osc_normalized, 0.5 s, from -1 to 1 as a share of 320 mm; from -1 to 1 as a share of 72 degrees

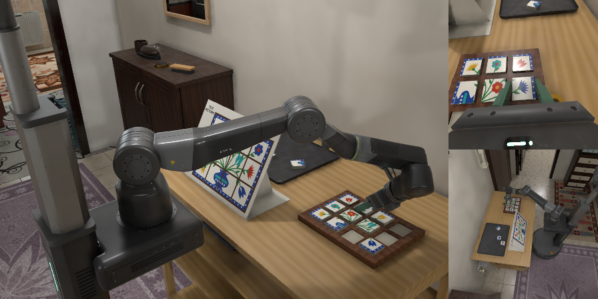R 689 -267 42, 0 71 -70, 100 1 0, 49. Base. Camera -317 -1002 854, 49 75 -45, 82 -57 -6

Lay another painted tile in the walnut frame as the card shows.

[0.001, 0.000, -0.001, 0.003, 0.003, 0.002, -0.16, 0.000, 0.000, 0.000]
